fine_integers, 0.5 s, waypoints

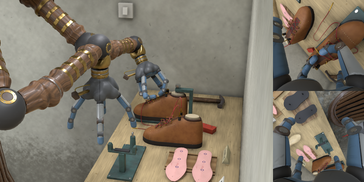R 467 -260 1074, 0 0 -100, 0 100 0, 195, tips 0 -110 179, 109 0 179, 0 109 179, -109 0 179. L 706 291 928, 38 -49 -78, -81 22 -54, 14, tips 0 17 162, 139 0 163, 0 -17 162, -137 0 165. Base. Camera 550 -1652 1790, 3 92 -39, 100 -3 -1
46720,-26039,107375,-11,-31398,-16,19540,0,-10962,17891,10943,2,17897,1,10941,17898,-10943,2,17897,70575,29097,92763,-16412,24227,-10159,1449,0,1673,16228,13907,-10,16303,-23,-1736,16248,-13739,2,16496,0,0,0

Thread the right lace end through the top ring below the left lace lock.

46768,-26024,107343,-18,-31399,-1,19540,0,-10956,17894,10935,2,17900,1,10935,17900,-10936,2,17900,70044,28871,93534,-16521,23297,-8685,1272,0,1633,16314,14543,-10,15736,-14,-1737,16268,-14317,2,15992,4,45,2
